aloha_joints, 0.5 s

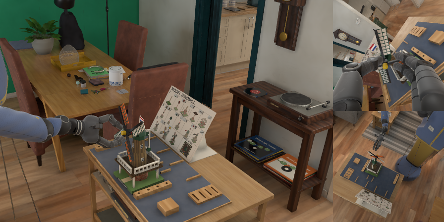R joints 60 94 -106 135 24 -24 -143, 613 -432 331, 89 24 -39, -19 -57 -80, 28, tips 0 -26 176, 15 25 178, -15 25 178. Torso joints 925. Base. Camera 331 -1804 1126, 30 84 -44, 95 -32 4
[1.049, 1.641, -1.854, 2.357, 0.411, -0.414, -2.496, 0.18, 0.000, -0.026, 0.176, 0.015, 0.025, 0.178, -0.015, 0.025, 0.178, 0.925, 0.000, 0.000, 0.000]

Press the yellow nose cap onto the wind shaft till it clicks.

[1.189, 1.728, -1.736, 2.324, -0.026, -0.374, -2.756, 0.18, 0.000, -0.025, 0.176, 0.015, 0.025, 0.179, -0.015, 0.025, 0.178, 0.925, 0.000, 0.000, -0.001]
